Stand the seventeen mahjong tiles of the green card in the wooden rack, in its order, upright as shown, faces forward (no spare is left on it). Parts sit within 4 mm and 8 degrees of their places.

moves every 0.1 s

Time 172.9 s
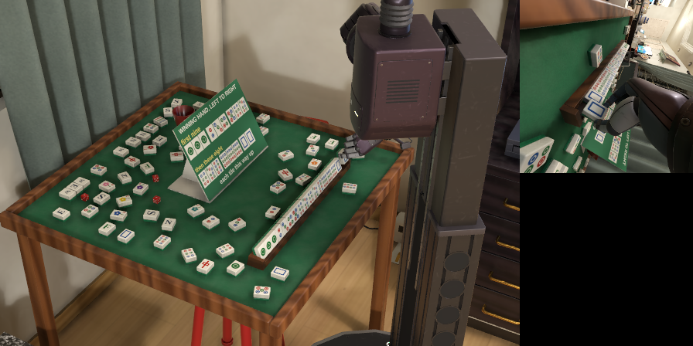C534 R555823748427554541451500413013t513521604i513556605m505537553r492535547l482535543e579734759

R501504498
R501504498
R501504498
R500503499
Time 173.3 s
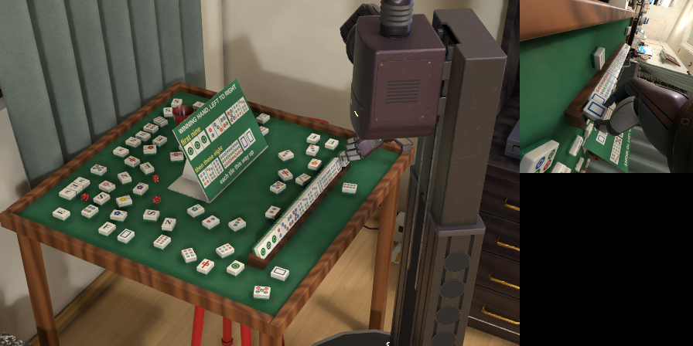C534 R556825748427554541451500413013t513521604i513556605m505537553r492535547l482535543e580735758

R500502499
R500501499
hold
R500500500
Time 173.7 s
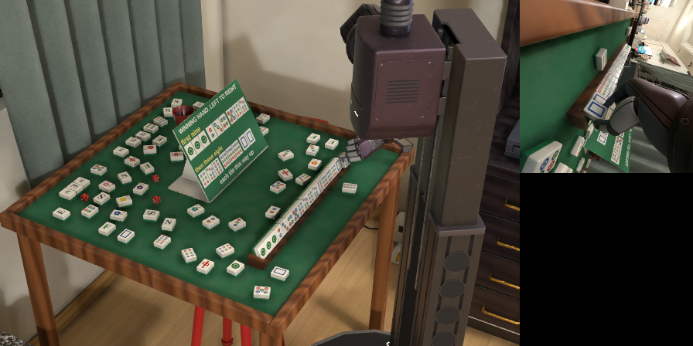C534 R556826748427554541451500413013t513521604i513556605m505537553r492535547l482535543e581736757

hold
hold
hold
R499499499500500498500t500509498i501491498r500501500
R499499499499500497500t501500500i500499500r500500499
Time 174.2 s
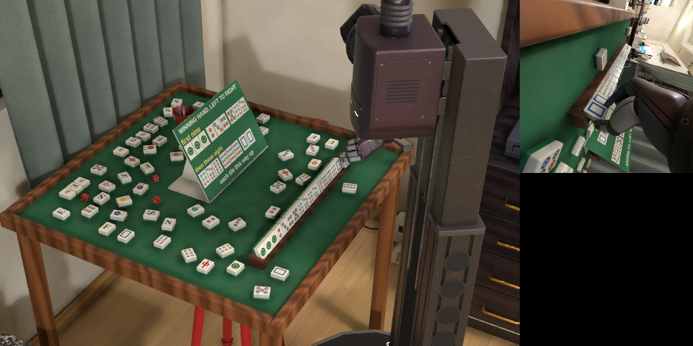C534 R556826748427555541451500413014t513520604i512556605m505537553r492535547l482535543e580736758

R499499499499500497500t500498500i500502500r500499500
R500498499499500497500t500496500i500504500r500499500
R504493496498500497500t500491500i500511500m500499502r500500501l500500501
R507488494t500489500i500512500m500500505r500500504l501498502
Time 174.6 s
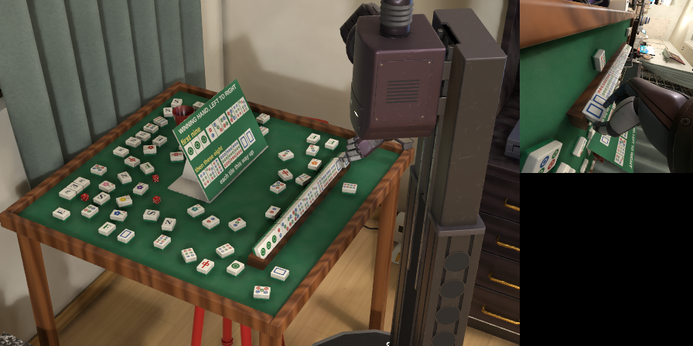C534 R557825748430559540451500413021t513516605i512561606m505537553r492535547l482535543e579733759

R503481492t500493500m500500506r500499504l500499504
R497475490i500503500m500500505l500499503
R493469489m500500505r500500505
R492466488l500500501
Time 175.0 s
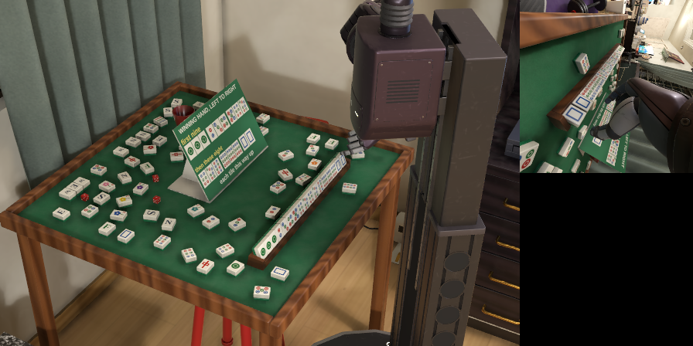C534 R557815744430560539451500413032t513509605i512570606m505537560r492534552l482533547e575726763

R493468488m500500502l500500501
R494474490l500500501
R496484494l501500503
R498494497
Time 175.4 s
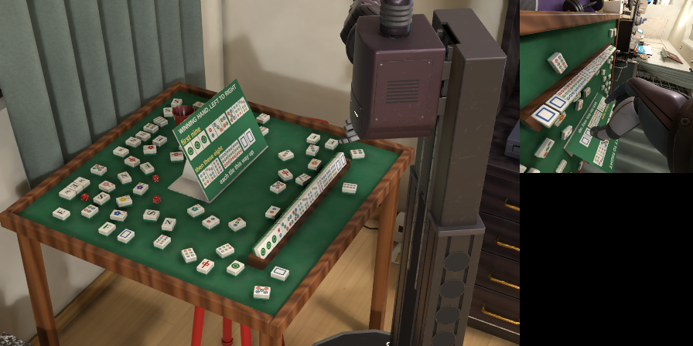C534 R555804740430560539451500413032t512508605i512570606m505537562r492534555l482533548e569719766

hold
R499499499
hold
hold
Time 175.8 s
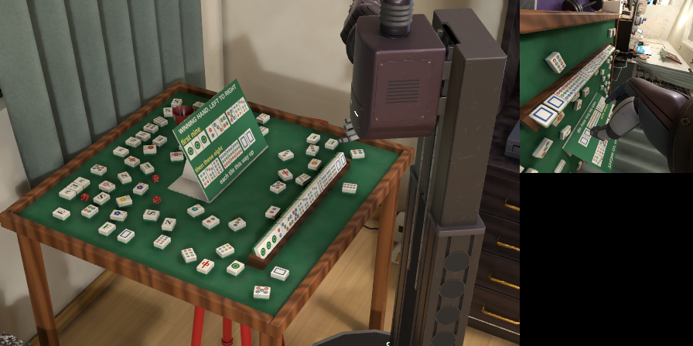C534 R555803740430560539451500413032t512508605i512570606m505537562r492534555l482533550e569719766

hold
R500500499
hold
hold
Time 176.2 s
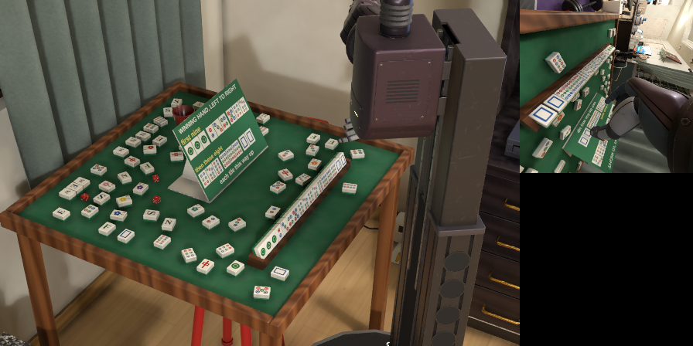C534 R555804740430560539451500413032t512508605i512570606m505537562r492534555l482533550e569719766

done
